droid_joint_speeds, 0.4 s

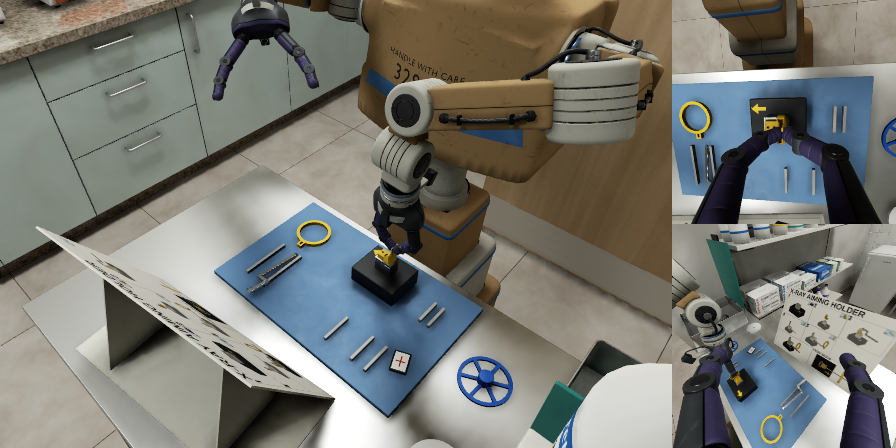R joints 104 51 -58 132 -67 -2 -133, 412 -115 382, 57 66 -49, 72 -69 -10, 126, tips 0 -74 146, 0 74 147. L joints 112 13 -111 101 -64 27 90, 337 106 122, -17 -9 -98, -1 100 -9, 0, tips 0 5 145, 0 -7 146. Torso joints 518. Base. Camera 864 452 768, -53 -49 -69, -68 74 0

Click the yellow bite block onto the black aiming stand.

[0.00, 0.00, 0.00, -0.01, 0.00, 0.00, -0.01, 0.00, 0.000, 0.000, 0.000, 0.000, 0.000, 0.000, -0.05, -0.01, -0.01, 0.01, 0.03, -0.07, 0.01, 1.00, 0.000, 0.000, 0.000, 0.000, 0.000, 0.000, 0.000, 0.000, 0.000, 0.000]
